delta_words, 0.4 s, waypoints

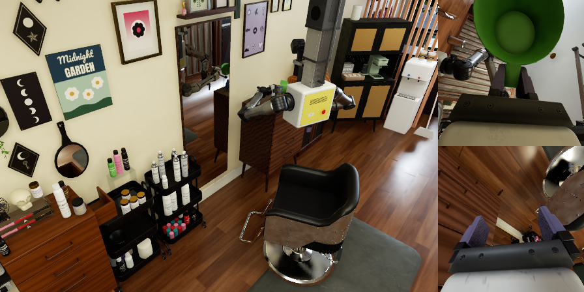R 776 1312 2295, 0 100 0, 21 0 -98, 94. L 547 1007 2442, 96 -7 26, -13 -97 22, 23. Base. Camera 2163, 0 55 84, 100 -1 0

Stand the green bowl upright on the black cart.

R right 0 L right 1 up 12 near 24 tipaway 7 ccw 1 tipleft 22 close 23 B500500500
